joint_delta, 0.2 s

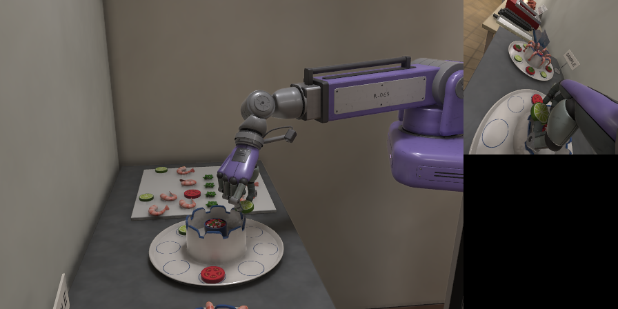R joints -34 87 20 29 -63 -55, 465 395 123, 1 -1 -100, 16 99 -1, 19, tips 17 21 105, 17 75 105, 7 35 84, -8 31 76, -18 32 69. Torso joints 703. Base. Camera 244 1231 532, 27 -91 -31, -96 -28 -1

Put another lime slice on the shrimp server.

R443479512514514477499t500500501i500499499m500500500r500500499l501500501
